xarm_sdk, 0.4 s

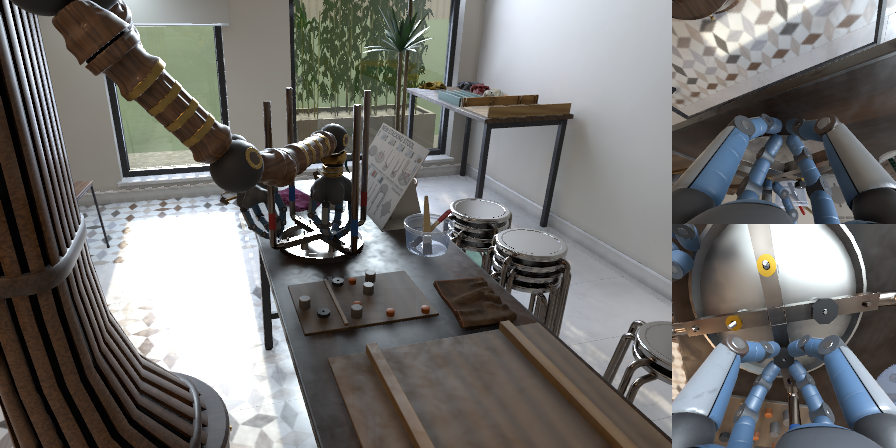R 650 102 66, 0 0 -100, 83 -56 0, 23, tips 0 -21 177, 21 -1 176, 1 21 177, -22 1 176. L 493 219 34, 35 -16 -92, -31 91 -27, 15, tips 0 18 179, 18 0 179, 0 -17 179, -18 0 179. Base. Camera 301 -1199 685, 24 88 -40, 96 -26 1
right.set_servo_cartesian([649.6, 102.3, 65.7, -179.7, 0.1, 56.2])
right.set_gripper_position(101)
right.move_thumb(0.0, -21.5, 176.8)
right.move_index(21.2, -0.6, 176.0)
right.move_middle(0.8, 21.4, 176.6)
right.move_ring(-21.7, 0.5, 176.2)
left.set_servo_cartesian([492.7, 218.5, 34.3, -163.6, 15.7, -156.7])
left.set_gripper_position(65)
left.move_thumb(0.0, 17.6, 178.7)
left.move_index(17.6, 0.2, 179.0)
left.move_middle(-0.3, -17.1, 178.7)
left.move_ring(-18.0, 0.1, 178.7)
base.move(0.0, 0.0, 0.0)

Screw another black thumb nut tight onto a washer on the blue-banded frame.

right.set_servo_cartesian([649.7, 103.0, 66.6, -180.1, -0.2, 8.8])
right.set_gripper_position(38)
right.move_thumb(0.0, -4.0, 166.7)
right.move_index(-2.5, -0.5, 161.9)
right.move_middle(-0.9, -3.6, 161.5)
right.move_ring(2.3, -1.5, 161.2)
left.set_servo_cartesian([493.1, 218.6, 31.9, -163.8, 15.5, -156.7])
left.set_gripper_position(70)
left.move_thumb(0.0, 17.9, 179.5)
left.move_index(17.5, 0.2, 179.4)
left.move_middle(0.6, -18.1, 178.8)
left.move_ring(-19.5, -0.4, 178.9)
base.move(-0.1, 0.0, 0.0)
